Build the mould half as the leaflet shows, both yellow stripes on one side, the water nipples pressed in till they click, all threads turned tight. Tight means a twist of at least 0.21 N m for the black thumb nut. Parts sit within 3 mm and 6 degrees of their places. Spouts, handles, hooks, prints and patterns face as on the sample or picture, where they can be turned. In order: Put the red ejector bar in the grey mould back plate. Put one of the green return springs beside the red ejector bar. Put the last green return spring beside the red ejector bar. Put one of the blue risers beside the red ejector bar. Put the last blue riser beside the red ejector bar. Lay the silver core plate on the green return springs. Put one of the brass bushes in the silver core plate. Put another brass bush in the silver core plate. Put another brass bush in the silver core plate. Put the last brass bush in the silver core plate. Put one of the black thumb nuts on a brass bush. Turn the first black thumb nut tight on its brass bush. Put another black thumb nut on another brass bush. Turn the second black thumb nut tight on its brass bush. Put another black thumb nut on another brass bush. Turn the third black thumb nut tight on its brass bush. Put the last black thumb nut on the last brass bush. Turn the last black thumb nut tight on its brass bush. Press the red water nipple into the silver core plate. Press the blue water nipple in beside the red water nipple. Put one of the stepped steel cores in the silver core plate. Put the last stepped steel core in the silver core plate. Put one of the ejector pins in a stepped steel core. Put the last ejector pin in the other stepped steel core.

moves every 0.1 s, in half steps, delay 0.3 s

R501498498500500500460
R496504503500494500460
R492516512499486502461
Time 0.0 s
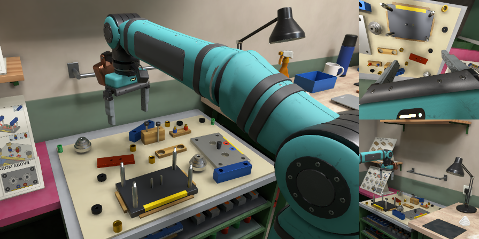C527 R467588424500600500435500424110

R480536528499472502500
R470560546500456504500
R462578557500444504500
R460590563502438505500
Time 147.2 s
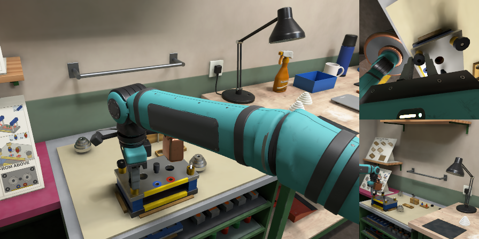C527 R474623394500600500486500599028

hold
R501500498500512500500
R501498498500494500500
R501498498500454500500
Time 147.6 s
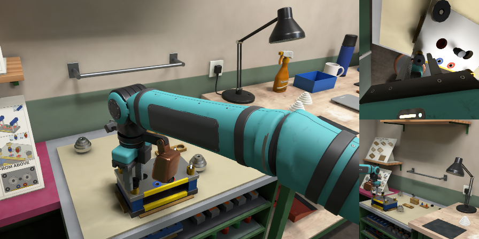C527 R474624394500600500551500586040

R500498500500412500500
R500498500500382500500
R501498498500372500500
R501498498500370500500
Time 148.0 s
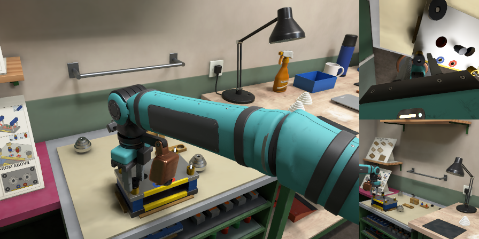C527 R474624394500600500539500592040

R501498498500370500500
R501498498500370500500
R503498499500370500500
R503498499502370501500
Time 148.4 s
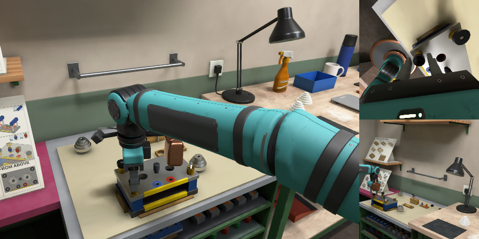C527 R474624394500600499462501592040

R501498498501372503500
R501498498499372502500
R501498498500370500500
R503498499500370500500
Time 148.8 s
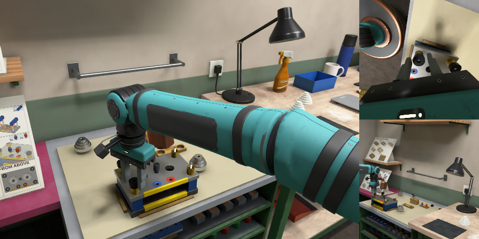C527 R474624394500600500406501535040

R503496499500370500500
R503496499499370502500
R501498498499370502500
R501498498499370502500
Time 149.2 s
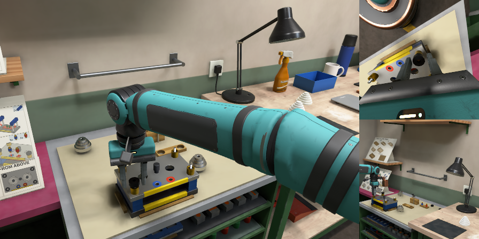C527 R474624394501600500410500456040

R501498498500372500500
R503498499500372500500
R503498499500370500500
R503498499500370500500
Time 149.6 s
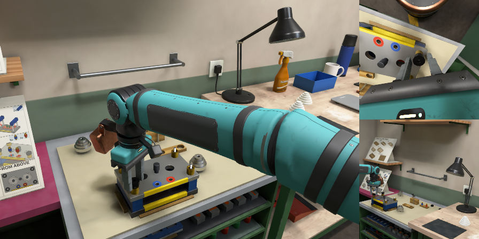C527 R474624393500600500471500404040

R500498500500370500500
R500498500500370500500
R500498500500370500500
R501498498498372499500
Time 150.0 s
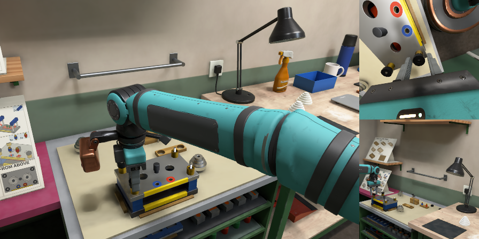C527 R474624393500600501549500413040

R501498498498372499500
R501498498498370499500
R503498499500376500500
R503498499500406500500
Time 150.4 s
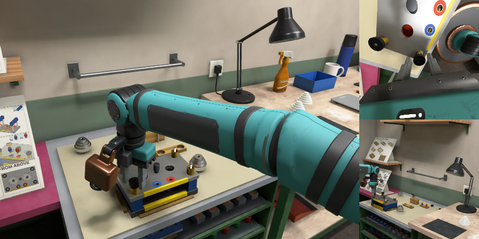C527 R473624394500600501597500476040

R503498499500444500460
R501498498500474500500
R501498498500490500500
hold
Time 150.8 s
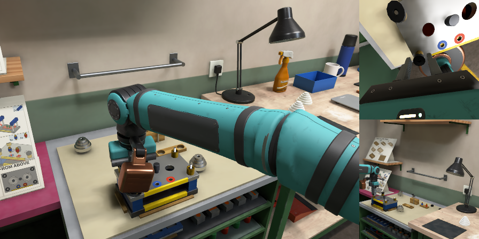C527 R474624394500600500590500544040

hold
hold
hold
hold
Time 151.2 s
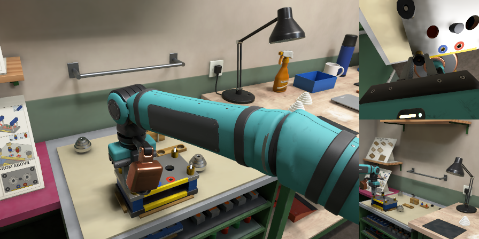C527 R474624394500600500587500550028

R501498498500546500500
R501498498500592500500
R501498498500624500500
R501498498500630500500
R501498498500632500500
R501498498500632500500
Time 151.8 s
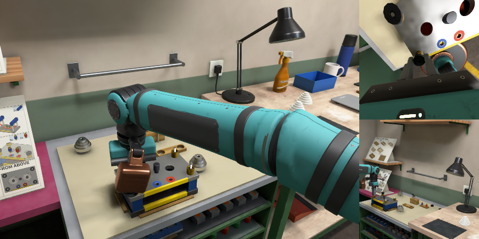C527 R474624394500600500600500508028

R501498498500632500500
R501498498500630500500
R501498498500630500500
R501498498500632500500
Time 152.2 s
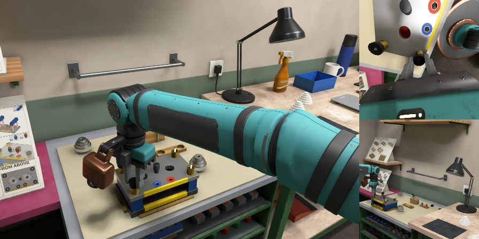C527 R474624394500600500573500432028

R501498498500632500500
R501498498500632500500
R501498498500632500500
R501498498500632500500
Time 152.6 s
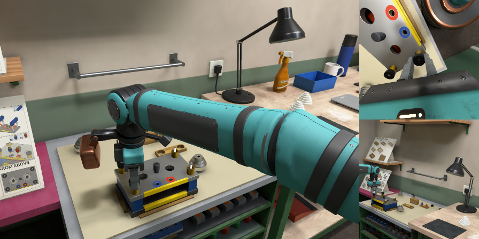C527 R474624394500600500499500400028

R501498498500632500500
R501498498501632498500
R501498498501632498500
R501498498500630500500
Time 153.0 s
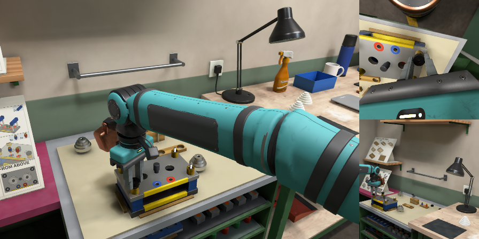C527 R474624394500600499426500433028

R501498498500630500500
R501498498501632498500
R501498498501632498500
R501498498500632500500
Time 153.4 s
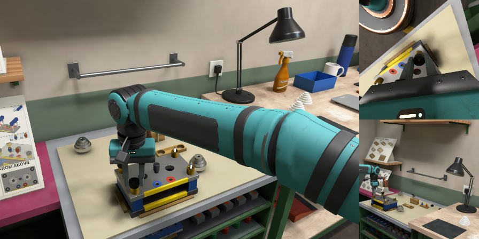C527 R474624394500600500400500509028

R501498498500632500500
R501498498500632500500
R501498498500632500500
R501498498500632500500
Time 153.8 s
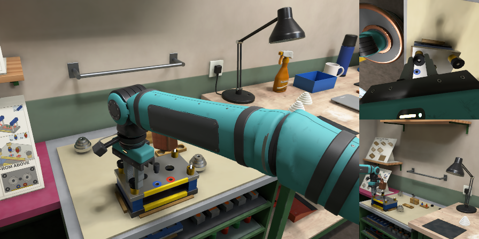C527 R474624394500600500439500579028

R501498498500632500500
R501498498500624500512
R501498498500586500500
hold
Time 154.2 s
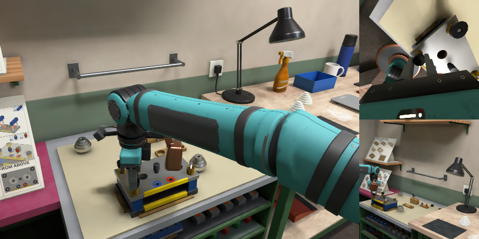C527 R474624394500600500518500598028

hold
R501498498500494500500
R501498498500454500500
R503498499500412500500
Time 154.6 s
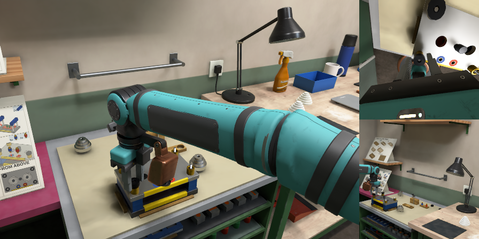C527 R474624393500600500553500585040

R503498499500382500500
R503498499500372500500
R501498498500370500500
R501498498500370500500
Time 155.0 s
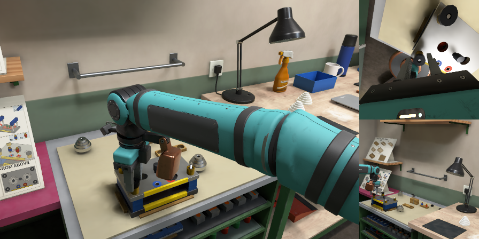C527 R474624394500600500512500599040

R501498498500370500500
R501498498500370500500
R501498498500370500500
R503498499500370500500
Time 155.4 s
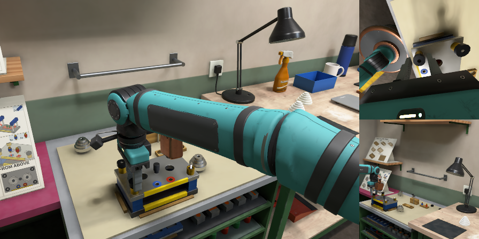C527 R474624393500600500436500577040

R503498499500370500500
R503498499499370502500
R501498498499370502500
R500498500499372502500
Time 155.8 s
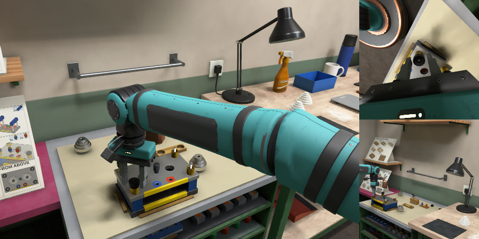C527 R474624393501600500400501505040

R501498498500372500500
R503498499500370500500
R503498499500370500500
R502498501499370502500
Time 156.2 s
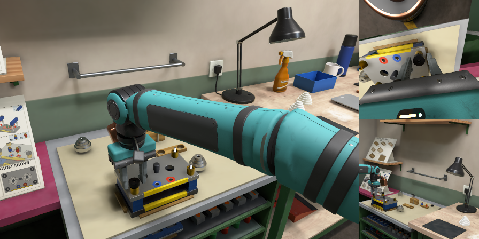C527 R473624394501600500427500431040

R500498500499370502500
R501498498499370502500
R501498498500372500500
R503498499500372500500
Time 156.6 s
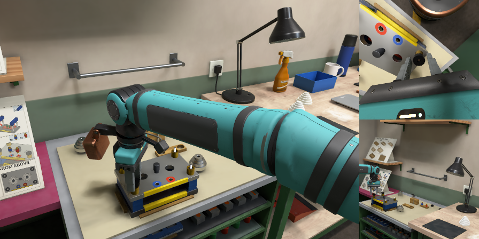C527 R474624394501600500501500400040

R503498499500370500500
R501498498500370500500
R501498498500370500500
R500498500500370500500
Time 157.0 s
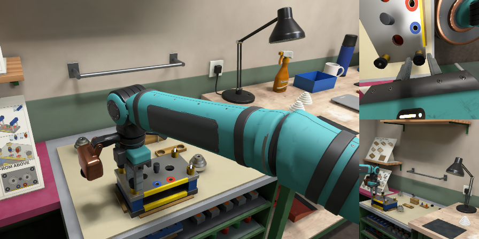C527 R474624394500600501573500432040

R502498501498370499500
R501498498498376499500
R501498498500408500500
R501498498500444500460
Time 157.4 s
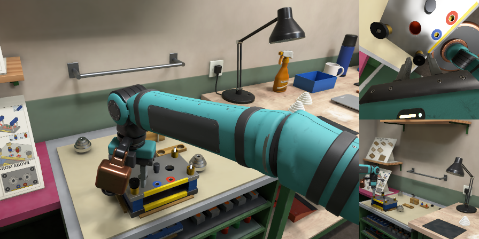C527 R474624394500600500600500507040

R501498498500474500500
hold
hold
R501498498500500500500
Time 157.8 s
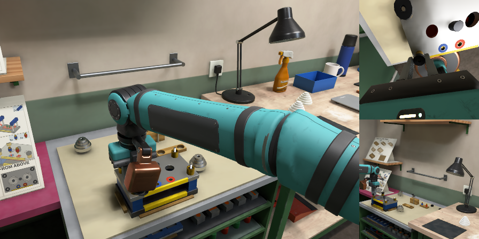C527 R474624394500600500587500549027

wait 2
R501498498500546500500
R501498498500592500500
R501498498500624500500
R501500498500630500500
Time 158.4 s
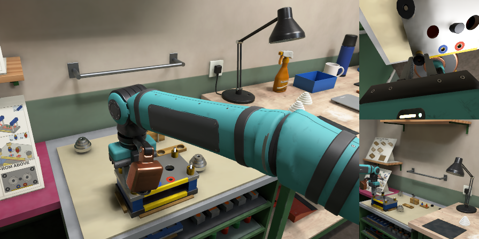C527 R474624394500600500590500544027

R501500498500632500500
R501500498500632500500
R501500498500632500500
R501500498500630500500
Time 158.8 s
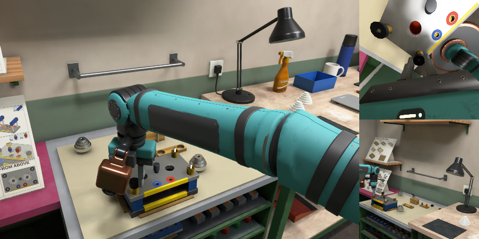C527 R474624394500600500594500467027

R501500498500632500500
R501500498500632500500
R501500498500632500500
R501500498500632500500
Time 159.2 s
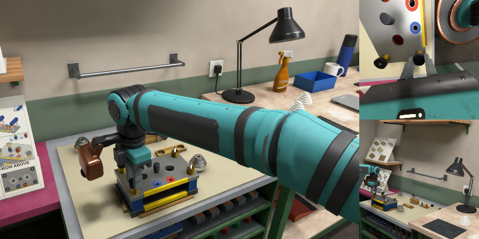C527 R474624394500600500540500408027

R501500498500632500500
R501500498500632500500
R501500498500630500500
R501500498500630500500
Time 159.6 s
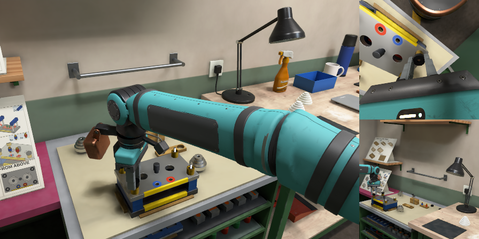C527 R474624394500600500459500409027

R501500498500632500500
R501500498500632500500
R501500498500632500500
R501500498500632500500
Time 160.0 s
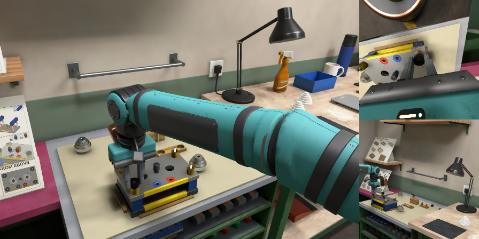C527 R474624394500600500405500468027

R501500498500632500500
R501500498500632500500
R501500498500632500500
R501500498500632500500
